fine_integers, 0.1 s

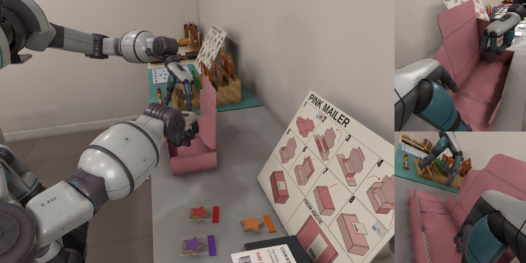R 584 -79 67, 12 31 -94, 56 77 32, 0, tips 30 54 101, 26 60 154, 8 54 93. L 575 164 113, -27 -26 -93, -73 68 2, 66, tips 22 1 155, 22 -116 155, 8 -54 93. Base. Camera 518 -1003 571, 10 89 -45, 99 -15 -9
58421,-7942,6651,9323,29361,5188,0,2974,5389,10082,2573,6004,15373,817,5409,9310,57464,16370,11341,11099,-25483,1869,6573,2183,119,15484,2153,-11557,15486,815,-5430,9334,0,0,0

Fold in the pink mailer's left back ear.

58511,-6947,3152,9323,29305,5194,0,2918,5475,10059,2555,5916,15307,815,5407,9296,57395,16340,11380,11097,-25484,1882,5830,2177,-201,15275,2153,-10557,15486,814,-5429,9324,-23,2,-2
